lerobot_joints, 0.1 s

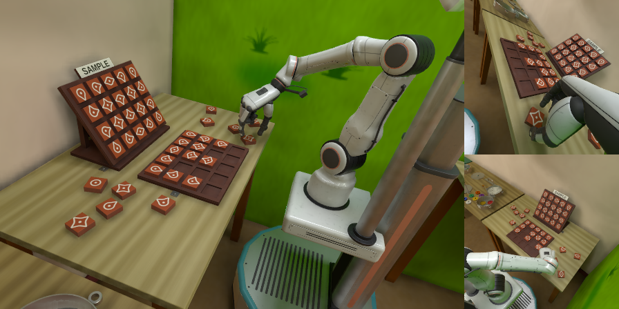R joints 40 -16 134 24 73 -123, 399 -102 49, 3 1 -100, 76 64 3, 36, tips 21 27 177, 22 106 178, 9 62 105, -14 57 94, -30 55 84. Torso joints 327. Base. Camera 229 924 602, 19 -82 -55, -94 -31 14
{"j1.pos": 40.4, "j2.pos": -15.6, "j3.pos": 134.3, "j4.pos": 23.8, "j5.pos": 73.2, "j6.pos": -122.7, "grip.pos": 26, "thumb_x.pos": 21.3, "thumb_y.pos": 26.8, "thumb_z.pos": 177.1, "index_x.pos": 21.7, "index_y.pos": 106.4, "index_z.pos": 178.3, "middle_x.pos": 8.7, "middle_y.pos": 61.6, "middle_z.pos": 105.1, "ring_x.pos": -14.2, "ring_y.pos": 57.0, "ring_z.pos": 93.6, "little_x.pos": -30.2, "little_y.pos": 55.5, "little_z.pos": 84.2, "t1.pos": 326.6, "forward.pos": 0.0, "left.pos": 0.0, "turn_left.pos": 0.0}

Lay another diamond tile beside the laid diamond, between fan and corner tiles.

{"j1.pos": 40.3, "j2.pos": -15.2, "j3.pos": 134.0, "j4.pos": 23.6, "j5.pos": 73.2, "j6.pos": -122.7, "grip.pos": 26, "thumb_x.pos": 21.0, "thumb_y.pos": 27.2, "thumb_z.pos": 176.7, "index_x.pos": 21.6, "index_y.pos": 105.8, "index_z.pos": 178.3, "middle_x.pos": 9.2, "middle_y.pos": 61.8, "middle_z.pos": 105.4, "ring_x.pos": -14.3, "ring_y.pos": 57.0, "ring_z.pos": 93.6, "little_x.pos": -30.2, "little_y.pos": 55.6, "little_z.pos": 84.1, "t1.pos": 326.6, "forward.pos": 0.0, "left.pos": 0.0, "turn_left.pos": 0.0}
